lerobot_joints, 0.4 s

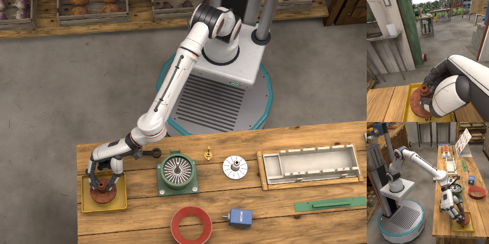R joints 10 29 81 -65 40 116, 854 -222 79, 66 4 -75, 8 -100 1, 18, tips 21 47 176, 33 88 178, 8 85 177, -14 61 79, -31 59 72. Torso joints 343. Base. Camera 1255 158 1764, -39 -10 -91, -30 95 3
{"j1.pos": 9.7, "j2.pos": 28.9, "j3.pos": 80.9, "j4.pos": -64.8, "j5.pos": 40.2, "j6.pos": 116.3, "grip.pos": 13, "thumb_x.pos": 21.3, "thumb_y.pos": 47.3, "thumb_z.pos": 176.2, "index_x.pos": 33.1, "index_y.pos": 88.2, "index_z.pos": 178.2, "middle_x.pos": 8.1, "middle_y.pos": 84.6, "middle_z.pos": 177.4, "ring_x.pos": -14.3, "ring_y.pos": 61.0, "ring_z.pos": 79.5, "little_x.pos": -31.1, "little_y.pos": 59.2, "little_z.pos": 72.3, "t1.pos": 343.1, "forward.pos": 0.0, "left.pos": 0.0, "turn_left.pos": 0.0}

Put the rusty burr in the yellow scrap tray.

{"j1.pos": 8.4, "j2.pos": 32.0, "j3.pos": 79.4, "j4.pos": -68.6, "j5.pos": 44.2, "j6.pos": 114.3, "grip.pos": 2, "thumb_x.pos": 27.1, "thumb_y.pos": 73.4, "thumb_z.pos": 167.0, "index_x.pos": 31.2, "index_y.pos": 74.3, "index_z.pos": 173.6, "middle_x.pos": 7.7, "middle_y.pos": 73.4, "middle_z.pos": 172.4, "ring_x.pos": -14.4, "ring_y.pos": 61.1, "ring_z.pos": 79.2, "little_x.pos": -30.5, "little_y.pos": 59.1, "little_z.pos": 72.4, "t1.pos": 343.3, "forward.pos": 0.0, "left.pos": 0.0, "turn_left.pos": 0.0}
